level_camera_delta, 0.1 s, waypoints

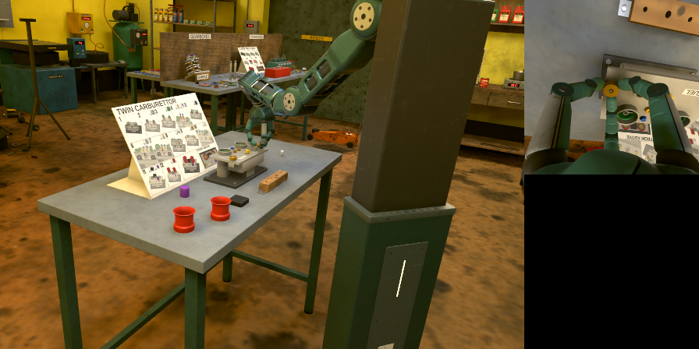R 23 435 1510, 0 100 0, -75 0 -66, 27, tips 0 -23 152, 18 10 151, -19 11 151. Base. Camera 545, 2 35 94, 100 -7 0

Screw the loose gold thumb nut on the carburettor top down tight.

R501500499500418500503t500499500i502501501m499500501 B500500500
